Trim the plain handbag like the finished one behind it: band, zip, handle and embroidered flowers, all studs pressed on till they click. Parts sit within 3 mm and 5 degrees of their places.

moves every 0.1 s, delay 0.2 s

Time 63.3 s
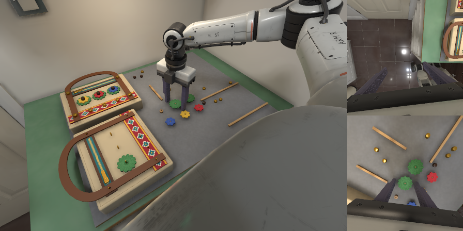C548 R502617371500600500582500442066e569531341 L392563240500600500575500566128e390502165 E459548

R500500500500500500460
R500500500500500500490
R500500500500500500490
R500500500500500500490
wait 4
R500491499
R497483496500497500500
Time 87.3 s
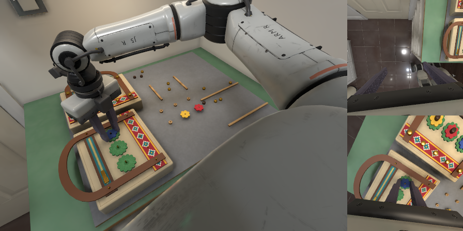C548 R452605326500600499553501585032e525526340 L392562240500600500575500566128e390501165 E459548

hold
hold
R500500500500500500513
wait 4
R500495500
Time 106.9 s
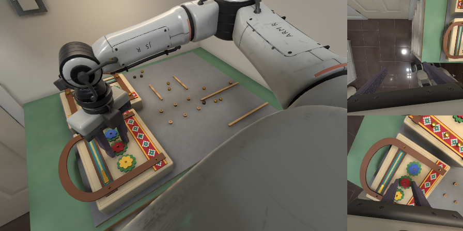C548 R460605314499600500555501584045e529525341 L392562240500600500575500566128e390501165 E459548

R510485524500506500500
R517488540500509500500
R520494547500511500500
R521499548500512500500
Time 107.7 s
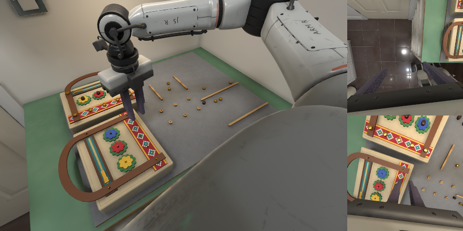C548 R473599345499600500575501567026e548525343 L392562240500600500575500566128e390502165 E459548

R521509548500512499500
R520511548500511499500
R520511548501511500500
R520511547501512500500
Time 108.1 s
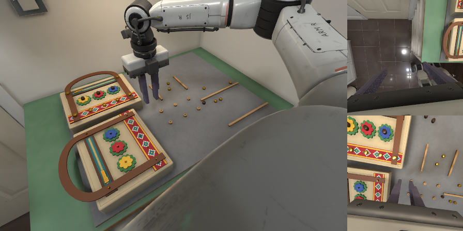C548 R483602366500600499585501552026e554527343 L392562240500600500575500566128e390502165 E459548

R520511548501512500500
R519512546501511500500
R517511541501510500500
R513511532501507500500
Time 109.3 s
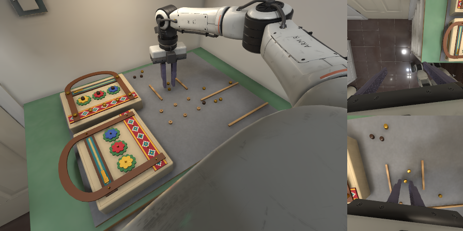C548 R496613396500600500595500530026e549534344 L392562240500600500575500566128e390502165 E459548

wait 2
R500504500
R501508501
R501511501
R500511501
R499509500
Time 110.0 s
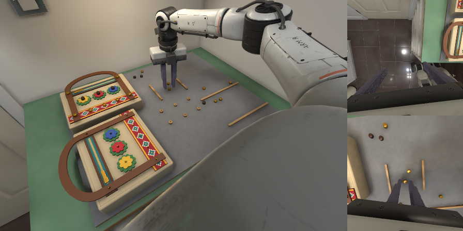C548 R496615396500600500596500530026e549536344 L392562240500600500575500566128e390502165 E459548

R500505500
R500502500
hold
R500500500500500500474
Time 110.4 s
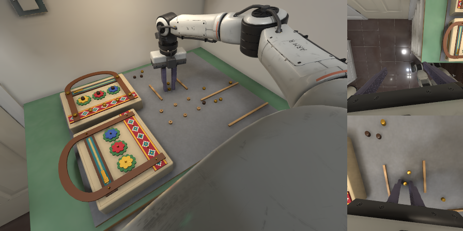C548 R496618396500600500595500530026e549537344 L392562240500600500575500566128e390502165 E459548

hold
hold
hold
hold
hold
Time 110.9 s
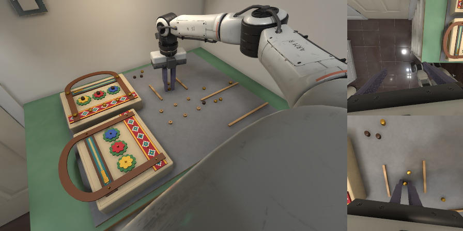C548 R496618396500600500595500530013e548537344 L392562240500600500575500566128e390502165 E459548

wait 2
R500493499
R498485496
R492481483e507486500 Le500500500
R486481469
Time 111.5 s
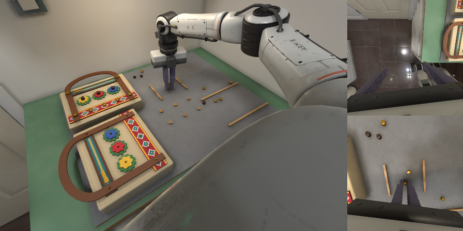C548 R495615395500600500595500530012e549535344 L392562240500600500575500566128e390501165 E459548

R483483460
R481486457
R480487456
R480487456
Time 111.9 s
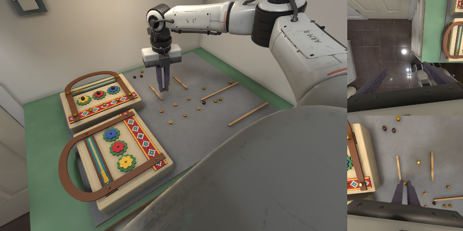C548 R488608380500600501595500530012e554530344 L392562240500600500575500566128e390501165 E459548

R481487456
R481487456
R480487456e489489499
R480489456
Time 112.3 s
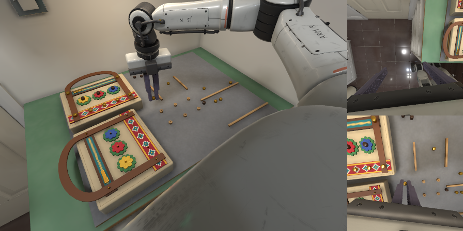C548 R480602360500600501596500530012e553527344 L392562240500600500575500566128e390501165 E459548

R480491456
R480494457
R484500465
R489505475
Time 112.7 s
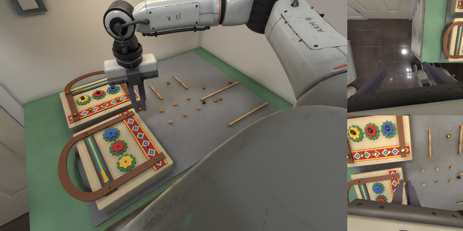C548 R471598341500600501596500530012e545523343 L392562240500600500575500566128e390501165 E459548

R494507486
R498506496
R500505500
hold
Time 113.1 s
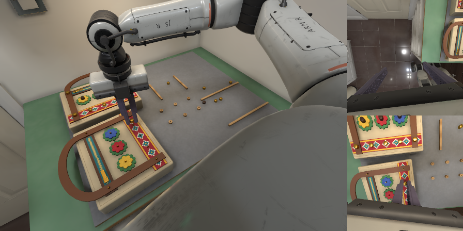C548 R467600334500600500595500530012e542524343 L392562240500600500575500566128e390501165 E459548

hold
R500500500
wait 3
R500501500501500499500
R500502500
R500505501
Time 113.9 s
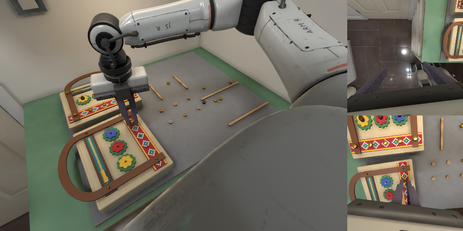C548 R467601334500600501595500530012e541524343 L392562240500600500575500566128e390501165 E459548

R500507501
R500507500
R500505500
R500503500
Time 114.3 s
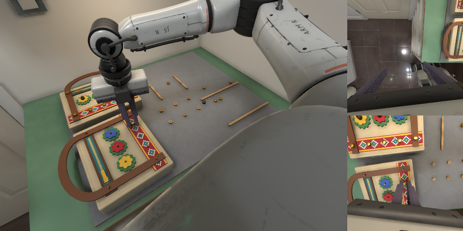C548 R467603334501600501595499530012e541525343 L392562240500600500575500566128e390501165 E459548

hold
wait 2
R500504500
R500507500
R500511500
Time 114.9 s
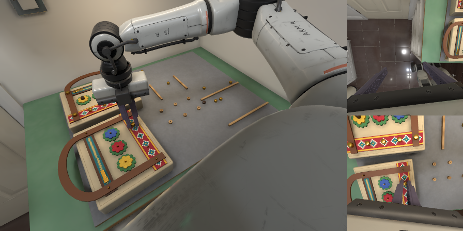C548 R467604334500600501595499530012e541525343 L392562240500600500575500566128e390501165 E459548

R500514500
R500514500
hold
hold
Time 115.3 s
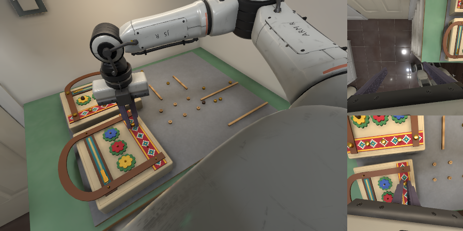C548 R467605335500600502596499530012e540526344 L392562240500600500575500566128e390501166 E459548

R500507499
R500501499500500499510
R500500499
hold
R500499500
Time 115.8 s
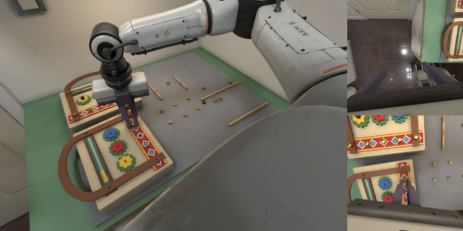C548 R468604334501600502596498530012e540525343 L392562240500600500575500566128e391501165 E459548

R500498501
R501491501
R504484503500500500503
R517484515e521492501
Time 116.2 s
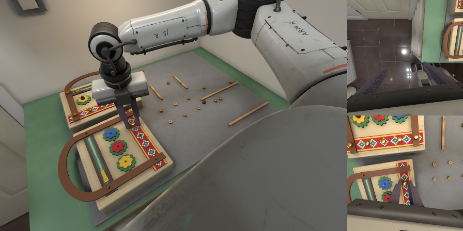C548 R468604334501600502595498530022e541525343 L392562240500600500575500566128e391501165 E459548

R530490529e534495501
R537498536499500500500e539502500
R539504536e540505498
R539507536
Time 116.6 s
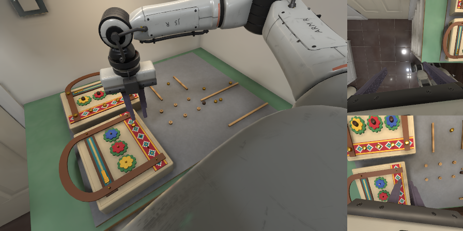C548 R477599343501600501595499530025e553524343 L392563240500600500575500566128e390502165 E459548

R539507537
R539508537
R538508536500500500500
R538508536
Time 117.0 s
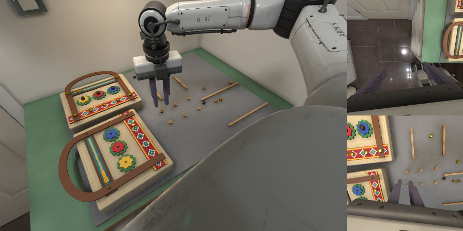C548 R494601359500600501595499530025e568527341 L392562240500600500575500566128e390502165 E459548

R539508537
R539507537
R538507537e514501494
R538508536500501500500
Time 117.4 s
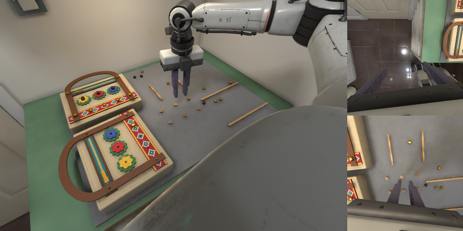C548 R511605375500600500595500530025e577530338 L392562240500600500575500566128e390502165 E459548

R538507536
R535507533
R530508528
R519510518
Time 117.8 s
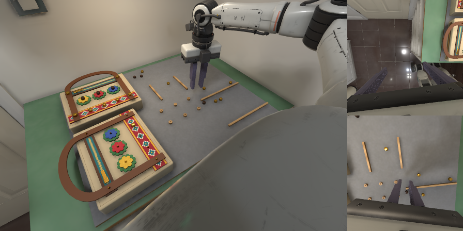C548 R528608390500600499596500529025e580531337 L392562240500600500575500566128e390501165 E459548

R508511508
R501508503
R500504501
hold
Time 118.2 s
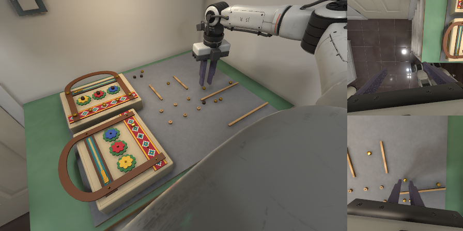C548 R535612397500600500596500529025e579533337 L392562240500600500575500566128e390501165 E459548

hold
hold
R499504500
R499509500
R499511500
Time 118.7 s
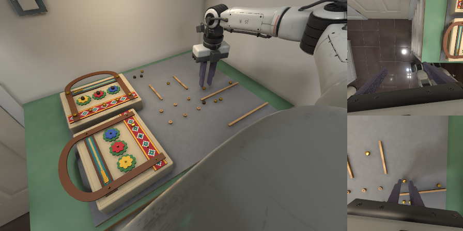C548 R535613397500600500596500529025e579533338 L392562240500600500575500566128e390501165 E459548

R500511500
R500508500
R500505500
hold
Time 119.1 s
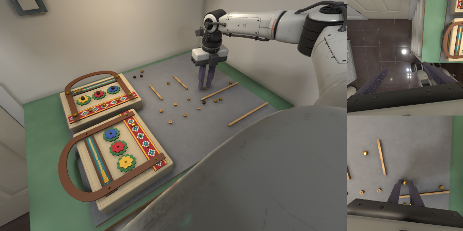C548 R535618397500600500596500529025e578534338 L392562240500600500575500566128e390501165 E459548

hold
R500500500500500500474
hold
hold
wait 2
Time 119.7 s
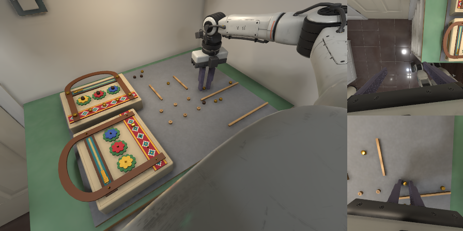C548 R535618397500600500596500529025e578535338 L392562240500600500575500566128e390501165 E459548

hold
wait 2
R500492499
R498485496
R487483485
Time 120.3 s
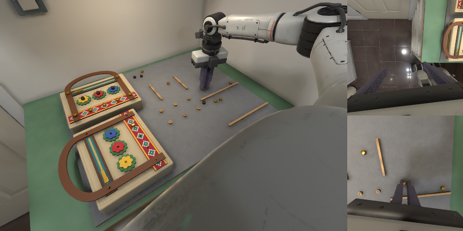C548 R535618397500600500596500529012e579534338 L392562240500600500575500566128e390501165 E459548

R476485471
R470487464e505493497
R469490461e500493500
R468491460e497494501
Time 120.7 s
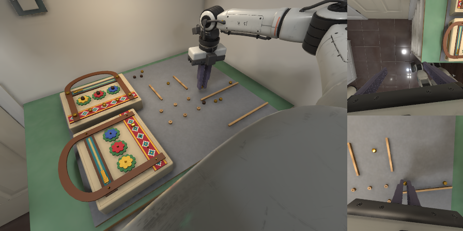C548 R528611388500600501596499529012e581532336 L392562240500600500575500566128e390501165 E459548

R468491460
R468491461
R468492461
R468492461
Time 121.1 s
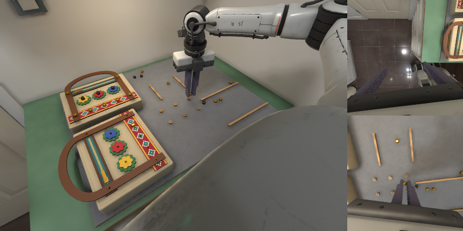C548 R514607371500600501596499529012e579530337 L392562240500600500575500566128e390501165 E459548

R468492461
R468491461e477493507
R468491460e476489506
R468491460e473491506
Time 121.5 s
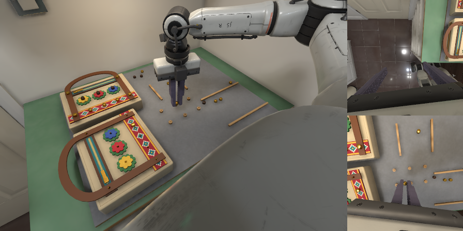C548 R499603354500600501596499529012e571528340 L392562240500600500575500566128e390501165 E459548

R468491461e470494506
R468493461e467494505
R469496462e466494503
R473499468e469495501
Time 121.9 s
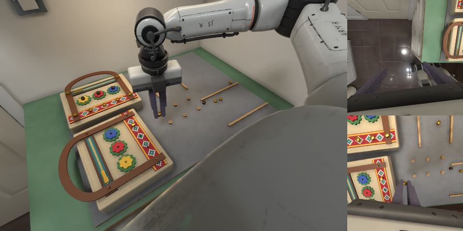C548 R485600337500600501596499529012e557525343 L392563240500600500575500566128e390502165 E459548

R480503476
R490506487
R497506496
R500504499
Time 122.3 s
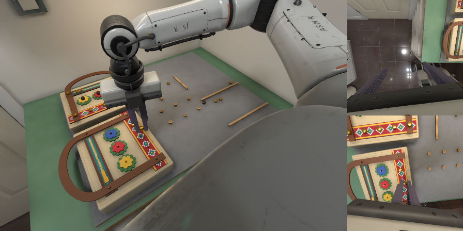C548 R475600324500600500596499529012e546523343 L392562240500600500575500566128e390501165 E459548

R500502500
hold
hold
hold
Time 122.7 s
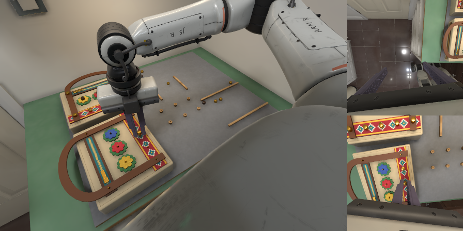C548 R474601324500600500596500529012e546524343 L392562240500600500575500566128e390501165 E459548

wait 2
R500501501
R500502501
R500505501
R500507500
R500507500
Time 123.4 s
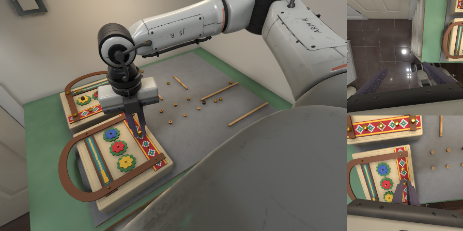C548 R474602324500600500596500529012e546524343 L392562240500600500575500566128e390501165 E459548

R500505500
R500503500
hold
hold
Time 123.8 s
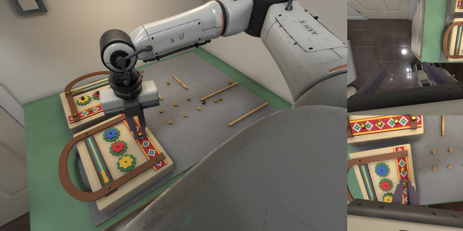C548 R474604324500600500596500529012e546525343 L392562240500600500575500566128e390501165 E459548

R500504500
R500507500
R500511500
R500514500
hold
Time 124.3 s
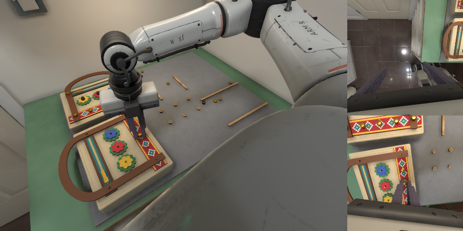C548 R474605325500600501596500529012e546526344 L392562240500600500575500566128e390502166 E459548

hold
hold
R500506501
R500501501499500499510
R500500500
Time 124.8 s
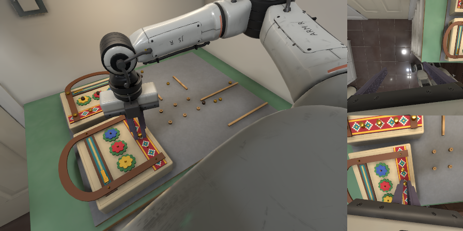C548 R474605325500600501596500529012e545526344 L392562240500600500575500566128e390502166 E459548

R500499500
hold
R500498501
R500491501
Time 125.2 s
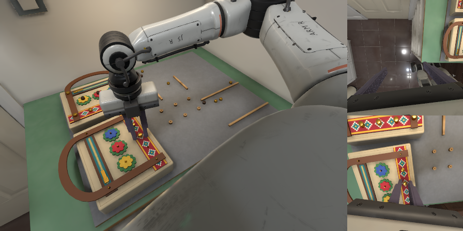C548 R474605324501600500596499529022e545525343 L392562240500600500575500566128e390501165 E459548

R503484503500501501503
R518485513500507501500
R534490524500513500500e540497498
R542497530500516500500e546500495
